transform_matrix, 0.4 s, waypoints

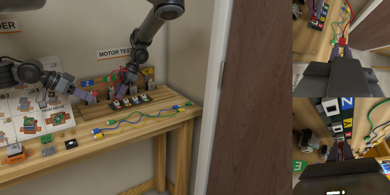R 421 -172 63, -35 45 -82, -79 -61 0, 19. L 229 -123 141, 36 -72 -60, -76 -60 26, 19. Base. Camera -428 -457 479, 88 16 -44, 16 -99 -2
right matrix: 0.504 -0.790 -0.349 0.421 -0.653 -0.613 0.445 -0.172 -0.566 0.003 -0.825 0.063; gripper: 0.019
left matrix: 0.541 -0.760 0.360 0.229 -0.362 -0.597 -0.716 -0.123 0.759 0.257 -0.598 0.141; gripper: 0.019
base: 0.000 0.000 0.000

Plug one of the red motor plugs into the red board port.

right matrix: 0.504 -0.790 -0.348 0.419 -0.653 -0.613 0.445 -0.173 -0.565 0.003 -0.825 0.050; gripper: 0.000
left matrix: 0.541 -0.760 0.360 0.229 -0.362 -0.597 -0.716 -0.122 0.759 0.257 -0.598 0.141; gripper: 0.000
